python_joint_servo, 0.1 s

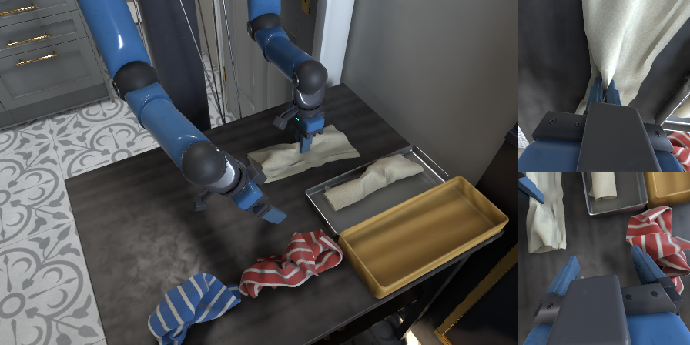R joints -6 25 76 35 -96 -79, 584 -36 96, 0 57 -82, 100 0 0, 94. L joints -9 -1 106 0 -104 99, 421 162 21, 0 0 -100, 100 0 0, 10. Torso joints 650. Base. Camera 1039 -289 790, -58 30 -76, 46 89 -1
right.servo_j([-0.103, 0.443, 1.327, 0.610, -1.678, -1.372])
right.gripper.move(0.094)
left.servo_j([-0.157, -0.026, 1.850, -0.004, -1.821, 1.729])
left.gripper.move(0.010)
torso.move(0.650)
base.move(0.000, 0.000, 0.000)

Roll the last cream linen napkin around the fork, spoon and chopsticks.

left.servo_j([-0.157, -0.026, 1.850, -0.003, -1.822, 1.728])
left.gripper.move(0.008)
